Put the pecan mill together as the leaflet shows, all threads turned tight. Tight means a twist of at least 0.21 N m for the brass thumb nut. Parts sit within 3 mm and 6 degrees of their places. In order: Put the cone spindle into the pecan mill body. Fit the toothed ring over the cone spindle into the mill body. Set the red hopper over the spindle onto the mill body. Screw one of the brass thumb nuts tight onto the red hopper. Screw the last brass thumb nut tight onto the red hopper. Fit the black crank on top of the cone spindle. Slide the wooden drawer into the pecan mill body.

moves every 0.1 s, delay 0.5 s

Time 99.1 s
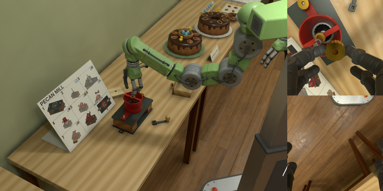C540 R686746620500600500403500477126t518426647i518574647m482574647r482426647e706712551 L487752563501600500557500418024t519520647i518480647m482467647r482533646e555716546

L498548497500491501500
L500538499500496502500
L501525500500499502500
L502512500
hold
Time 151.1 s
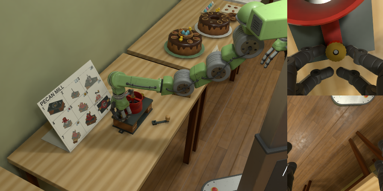C540 R686746620500600500403500477126t518426647i518574647m482574647r482426647e706712551 L475788553504600504574500433029t519523647i518478646m482490642r482510642e549722541

hold
hold
L500484498500501500500t500503500i500496500m500496500r500504500
L500467498500504501500t500509500i500491500m500491500r500509500
L503452498500514501500t500514500i500486500m500486500r500514500
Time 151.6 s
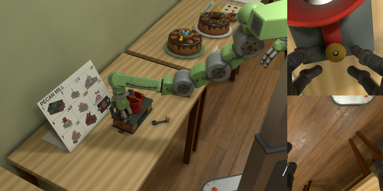C540 R686746620500600500403500477126t518426647i518574647m482574647r482426647e706712551 L475788553504600504574500433046t519531647i518470646m482470646r482530646e549722541

L509448498500525500500t500517500i500483500m500483500r500517500
L516451497499532500500t500517500i500482500m500481500r500519500
L524461497499535500500t500517500i500481500m500481500r500519500
L533478496499536500500t500516500i500481500m500481500r500519500
L539494495499537500500t499512501i500485500m500485500r500515500
L543509496499538500500t499509500
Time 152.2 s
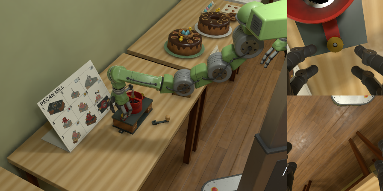C540 R686746620500600500403500477126t518426647i518574647m482574647r482426647e706712551 L475774552503600504564501423067t519542647i518459647m482460647r482540647e550720541

L544517499500538500500
L544522505500539500500
L541522511500539500500
L538522518500539500500
L535521523500538500500
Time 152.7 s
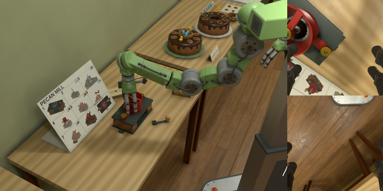C540 R686746620500600500403500477126t518426647i518574647m482574647r482426647e706712551 L490762550502600500506500400119t519567647i518432647m482432647r482568647e564723540

L533521527500538500500
L530522529501538500500
L527526529501535500500
L525530527501530500500e520505499
L518530519501520500500
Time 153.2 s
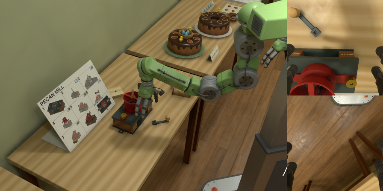C540 R687746620500600500403500477126t518426647i518574647m482574647r482426647e706712551 L511773556501600499440500420124t518570647i518430647m482430647r482570647e585731540

L510526510501510500500
L504516503
hold
hold
hold
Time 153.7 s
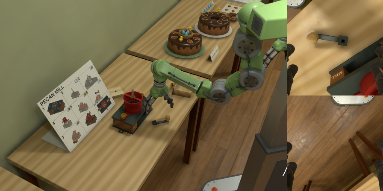C540 R687746620500600500403500477126t518426647i518574647m482574647r482426647e706711551 L526786570500600499405500470124t518570647i518430647m482430647r482570647e596734540

L501510499
L500522499
L500529499
L500529500
L501524500
